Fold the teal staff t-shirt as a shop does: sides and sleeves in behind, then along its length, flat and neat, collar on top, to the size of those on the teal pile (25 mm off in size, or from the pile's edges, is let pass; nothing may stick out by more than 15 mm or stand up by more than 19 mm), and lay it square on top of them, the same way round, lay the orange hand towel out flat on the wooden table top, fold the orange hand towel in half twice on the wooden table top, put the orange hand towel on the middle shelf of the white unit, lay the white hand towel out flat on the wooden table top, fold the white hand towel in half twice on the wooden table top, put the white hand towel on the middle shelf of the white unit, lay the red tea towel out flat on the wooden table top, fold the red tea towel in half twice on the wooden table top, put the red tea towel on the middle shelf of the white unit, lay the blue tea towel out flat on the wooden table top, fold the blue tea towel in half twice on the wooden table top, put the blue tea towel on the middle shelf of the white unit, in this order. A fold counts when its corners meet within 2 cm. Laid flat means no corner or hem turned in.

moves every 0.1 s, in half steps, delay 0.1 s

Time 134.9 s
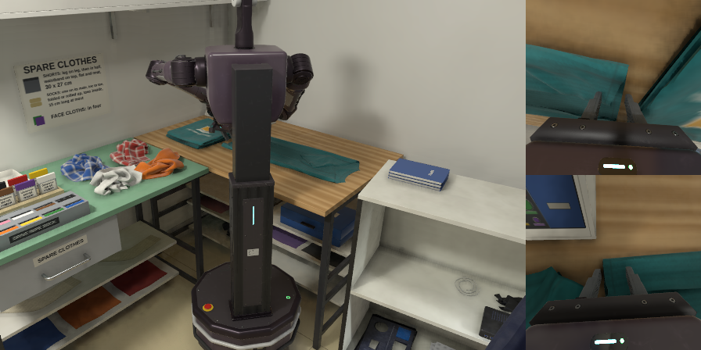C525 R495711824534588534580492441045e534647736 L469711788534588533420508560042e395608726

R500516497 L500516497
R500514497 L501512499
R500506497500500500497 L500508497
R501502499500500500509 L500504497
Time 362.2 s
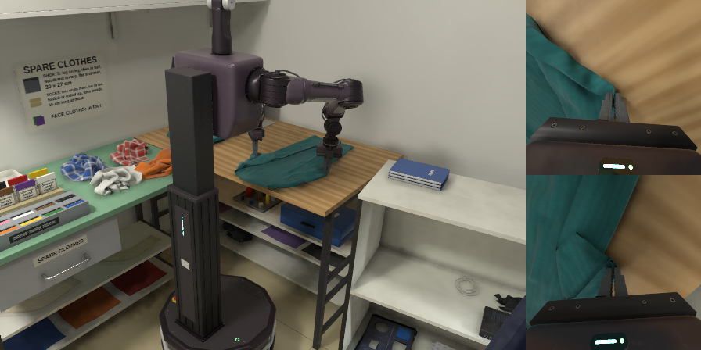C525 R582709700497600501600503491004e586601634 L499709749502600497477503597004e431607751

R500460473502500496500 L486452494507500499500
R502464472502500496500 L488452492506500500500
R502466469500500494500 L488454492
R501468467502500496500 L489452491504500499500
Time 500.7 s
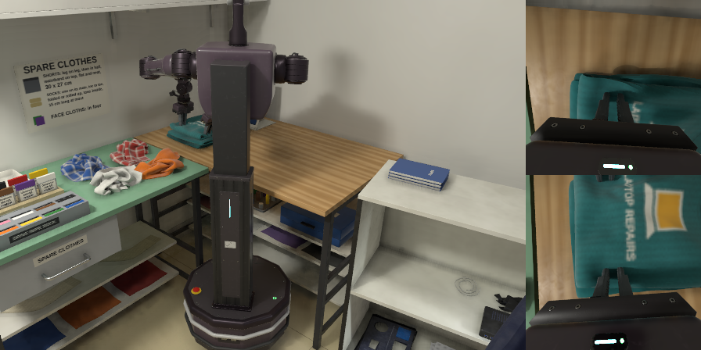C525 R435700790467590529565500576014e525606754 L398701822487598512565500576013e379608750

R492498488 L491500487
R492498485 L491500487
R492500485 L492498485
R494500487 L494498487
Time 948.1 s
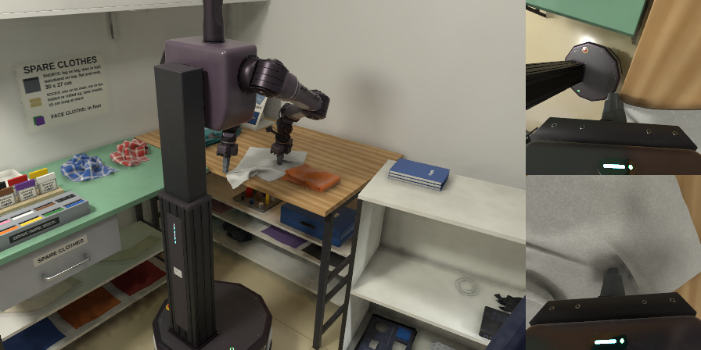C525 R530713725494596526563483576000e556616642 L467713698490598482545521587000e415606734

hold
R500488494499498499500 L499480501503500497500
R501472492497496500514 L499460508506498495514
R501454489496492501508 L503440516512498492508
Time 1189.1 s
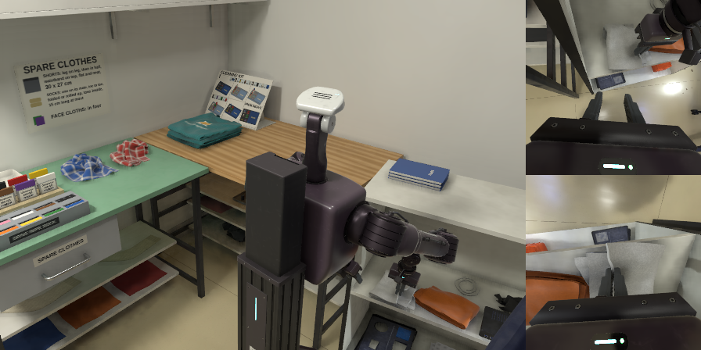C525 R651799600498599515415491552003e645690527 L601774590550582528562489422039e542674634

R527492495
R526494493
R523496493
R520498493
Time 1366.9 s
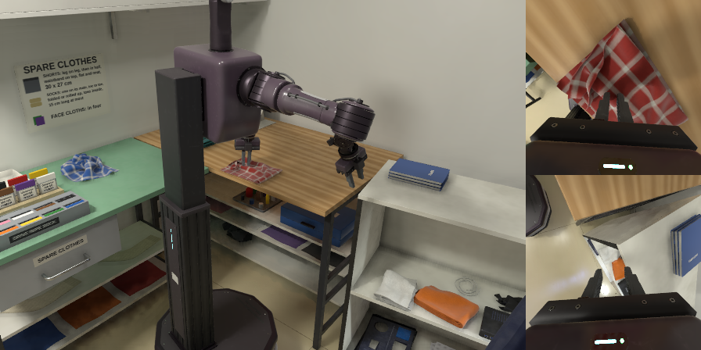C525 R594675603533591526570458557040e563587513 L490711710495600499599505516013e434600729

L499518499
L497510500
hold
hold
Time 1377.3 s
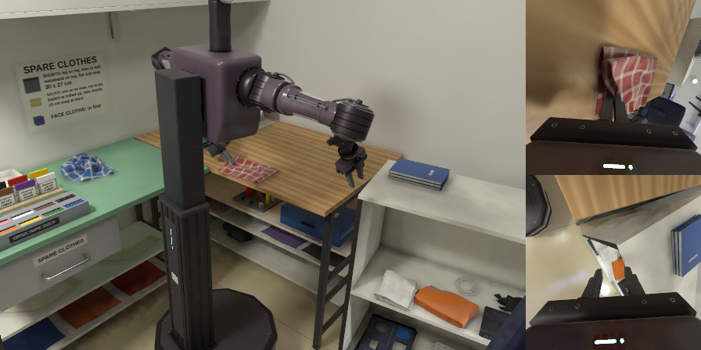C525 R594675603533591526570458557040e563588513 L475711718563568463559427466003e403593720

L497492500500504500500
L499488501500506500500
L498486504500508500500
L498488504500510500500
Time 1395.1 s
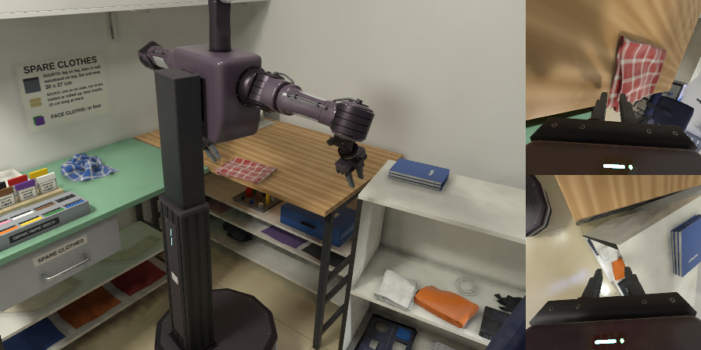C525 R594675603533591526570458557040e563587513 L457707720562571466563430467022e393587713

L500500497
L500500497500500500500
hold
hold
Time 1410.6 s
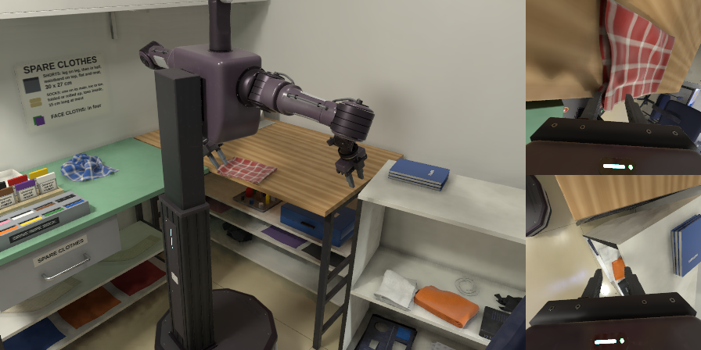C525 R594675603533591526570458557040e563587513 L464710706555579474572439466043e393586713

L499502493499482499500
L496502493499482499500
L496502493500484500500
L498502494500486500500
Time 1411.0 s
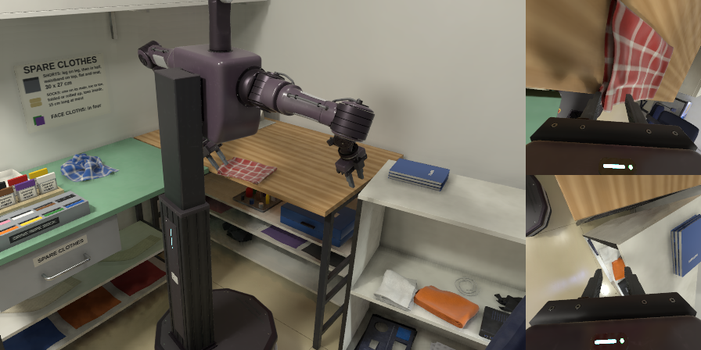C525 R594675603533591526570458557040e563587513 L464710705558579480575438475043e392585712

L499500496500490500500
hold
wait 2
L499498499
L499494499
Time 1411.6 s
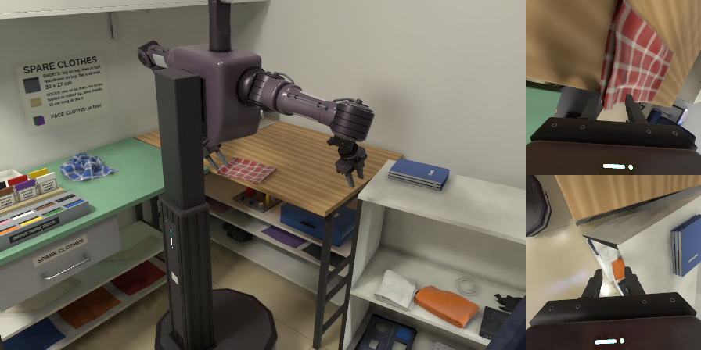C525 R594675603533591526570458557040e563587513 L464710705559579483576439478044e391585712

L497490500
L496488501500500500497
L493490501500502500500
L493490504499504499493
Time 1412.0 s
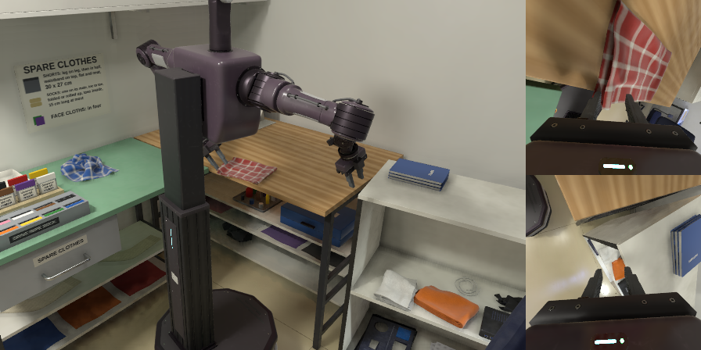C525 R594675603533591526570458557040e563587513 L463708705559579483576439478044e390584710

L490490509499508499500
L486490515500510497488
L483490517500512497500
L480492520499512499495
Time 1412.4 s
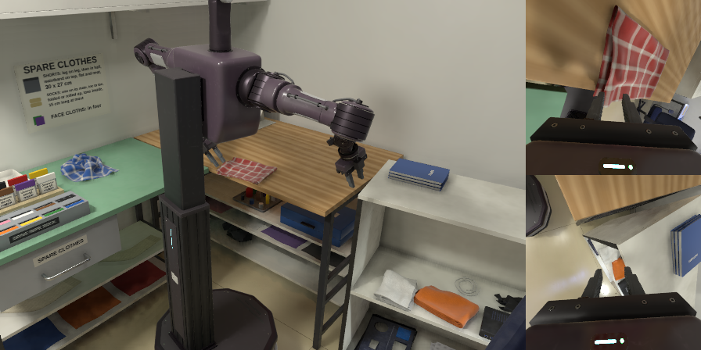C525 R594675603533591526570458557040e563587513 L461706708559578479573437473032e388582709

L477492526499512499500
L477492528499510499497
L479494524499508499500
L485496519500506497500
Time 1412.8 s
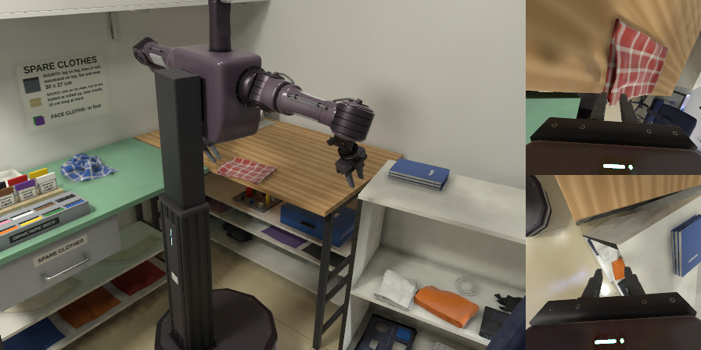C525 R594675603533591526570458557040e563587513 L456704714558577473570436468024e388582709

L492498509
L496500501500502500500
hold
hold
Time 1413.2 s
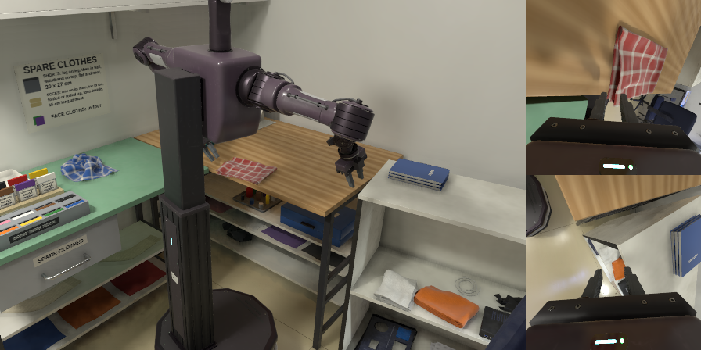C525 R594675603533591526570458557040e563587513 L455704716558576471569435466024e388582709

L506500495501502501503
L513502491501504501509
L521504487501506501500
L524506484501506501515
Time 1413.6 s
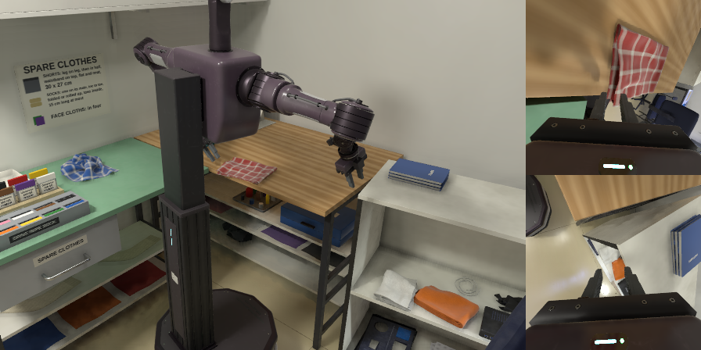C525 R594675603533591526570458557040e563587513 L457705715557577471569436465025e390583710

L522506483501508501500
L519506486503508503505
L518508487503508503500
L516508488501506501500
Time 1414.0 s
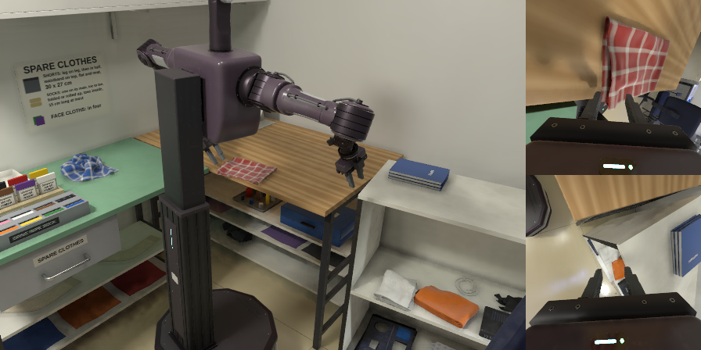C525 R594675603533591526570458557040e563587513 L462706712553578469567438460044e392585712

L513508491
L510508494
L505510493
L500508497
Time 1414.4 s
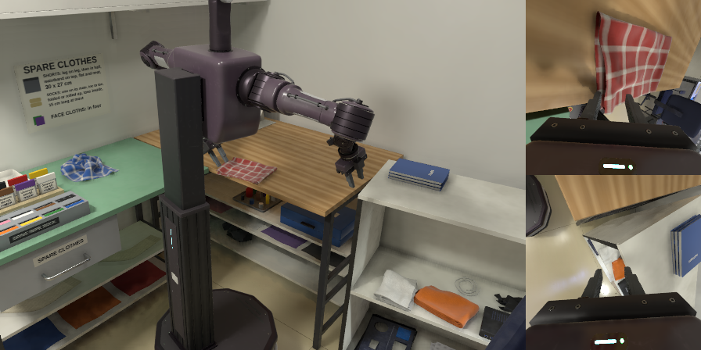C525 R594675603533591526570458557040e563587513 L465709710552579468567438458044e394587714

L497504500
L499502499
hold
hold
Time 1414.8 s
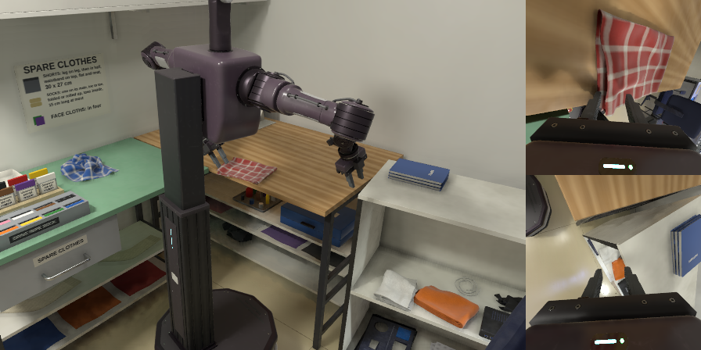C525 R594675603533591526570458557040e563587513 L465709710552579468567438458044e395587714

L499500496
L500500494500498500500
L501500492500496500500
L499500490500494500500
L499500490500492500500
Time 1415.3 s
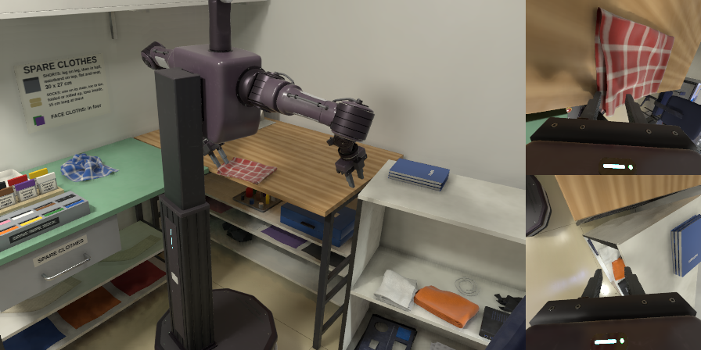C525 R594675603533591526570458557040e563587513 L465710709553579469568439460044e394587714

L499500490500492500500
L499500490500492500500
L499500490500492500500
L499498490500492500500
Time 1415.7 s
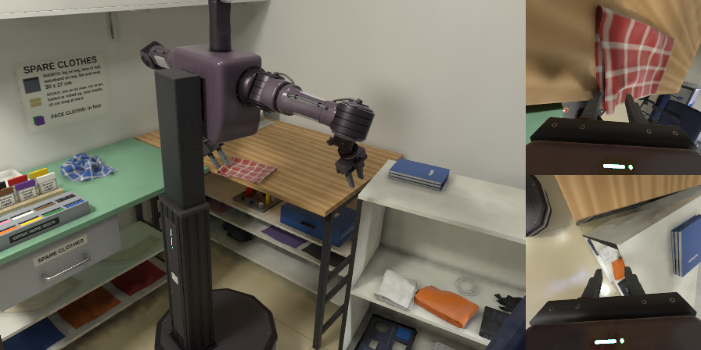C525 R594675603533591526570458557040e563587513 L465710707555579472570439464044e394586714

L501498489500494500500
L501498492500494500500
hold
L499498496
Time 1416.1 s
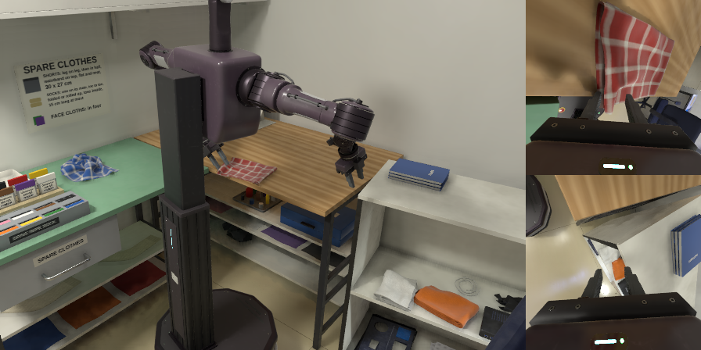C525 R594675603533591526570458557040e563587513 L465709705556579475572439468044e393586713

hold
hold
hold
L499496499
L499494499
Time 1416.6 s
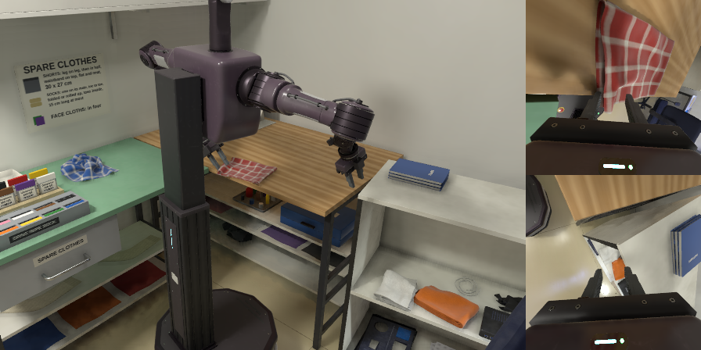C525 R594675603533591526570458557040e563587513 L465709705556579475572439468044e393586713

L499490501
L497488503500500500497
L494490502
L493490504500500497492
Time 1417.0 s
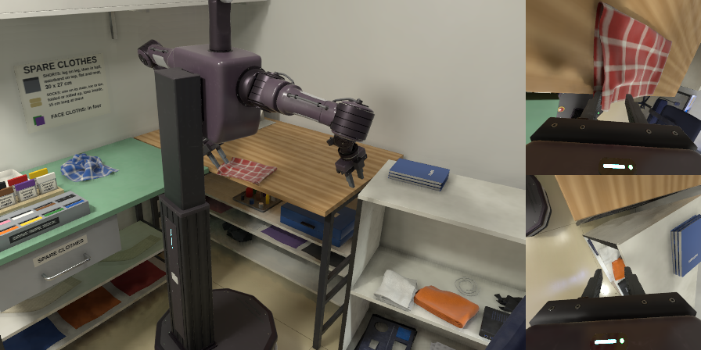C525 R594675603533591526570458557040e563587513 L465707706556579475572439468044e391584712

L490490509
L485492513499502499488
L481492517499504499500
L476492521500502497495
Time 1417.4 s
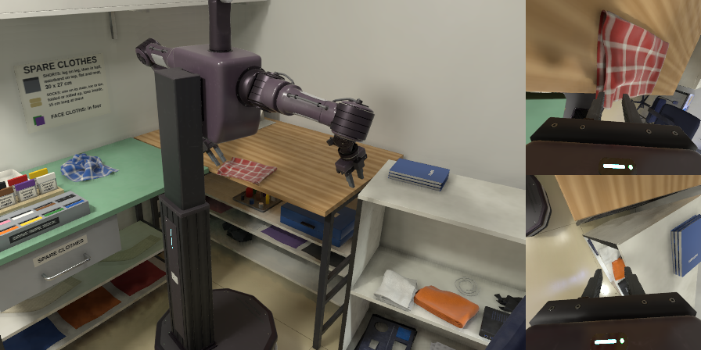C525 R594675603533591526570458557040e563587513 L461705709557578473570437467027e390583710

L473492524500502497500
L473494527499502499497
L477496523499502499500
L481496517
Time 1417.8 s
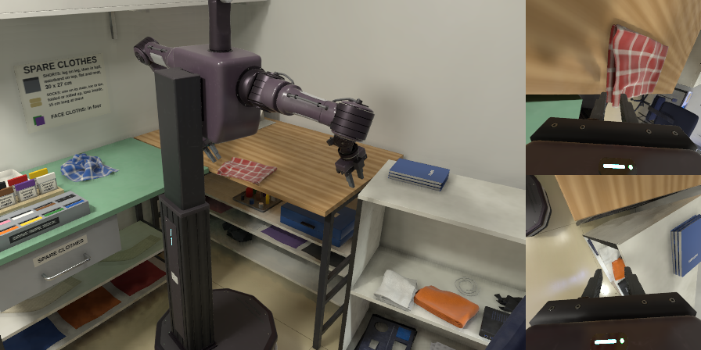C525 R594675603533591526570458557040e563587513 L456704715558577472569436466024e389581709

L490498509
hold
L500498497
hold
L500498497500500500503
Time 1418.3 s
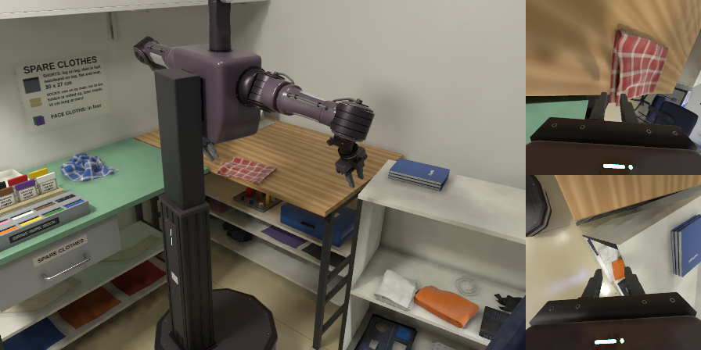C525 R594675603533591526570458557040e563587513 L455704716557577472569436466024e389581709

L503498500499494501500
L505498503498488504507
L510498505498482510500
L512496505499476514507
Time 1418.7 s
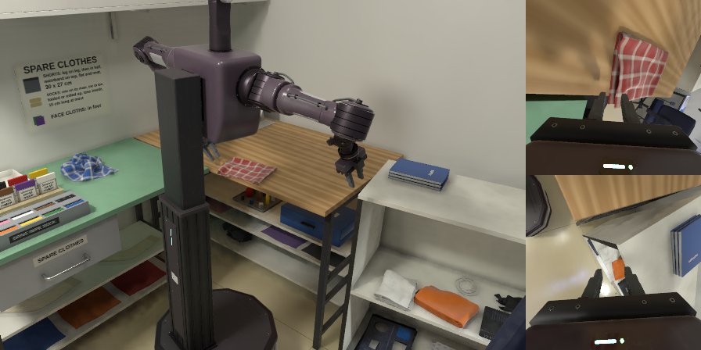C525 R594675603533591526570458557040e563587513 L457704717556580477576439475035e388581709

L512496505498474515500
L512498505496474514505
L512498505496474514500
L511498506498474515504
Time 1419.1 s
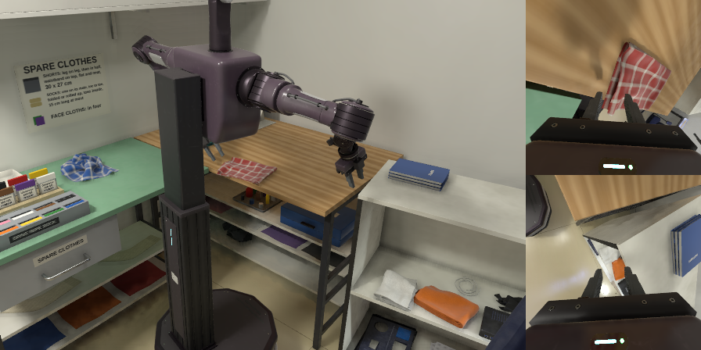C525 R594675603533591526570458557040e563587513 L460703718550585486585448493044e388580708

L511498506498474515500e495508497
L511496503498474513505e497508497
L510496505498474513500
L508498503498474515504
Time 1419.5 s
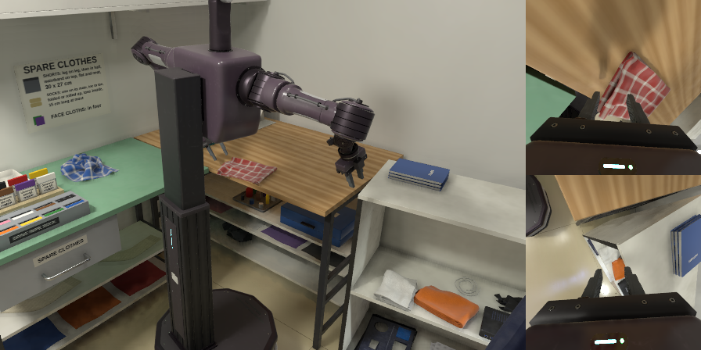C525 R594675603533591526570458557040e563587513 L462703719544589492590456510049e387581708

L508498503498474515500
L508498503496474514505
L508500503496474514500
L508498503499474514504
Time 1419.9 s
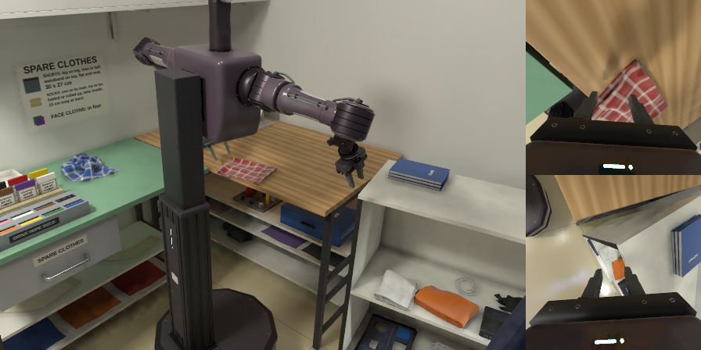C525 R594675603533591526570458557040e563587513 L464703720535594498590467529058e389583710

L507498502499474514500
L504498502496474514505
L504498502496474514500
L504498502498474515504
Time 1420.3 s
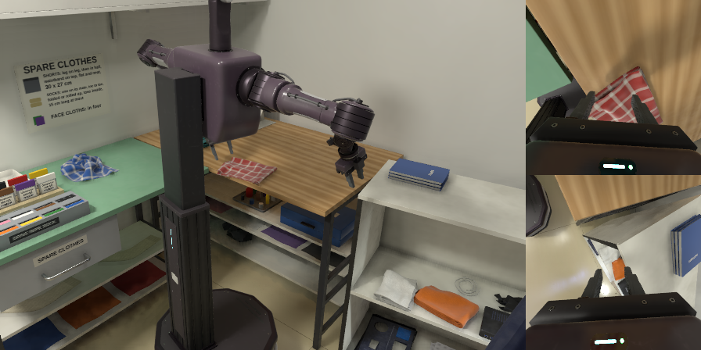C525 R594675603533591526570458557040e563587513 L465703721523597503584479549071e393585713

L504500502498474515500
L504500502496474514505
L501500499496474514500
L500498500498474515504
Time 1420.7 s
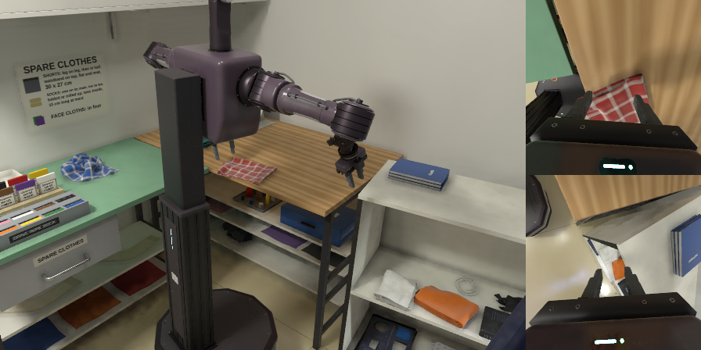C525 R594675603533591526570458557040e563587513 L466703722511599504574489566080e398588717

L500498500498474515500
L501500499498476513500
L500510500499484508500
L499520499498494504500
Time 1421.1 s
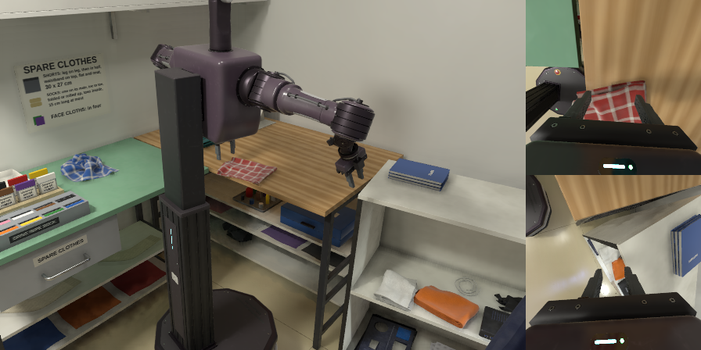C525 R594675603533591526570458557040e563587513 L467705722502600503564496576080e404590720

L497532497
L499538499500500500500
L499532499
L499522499
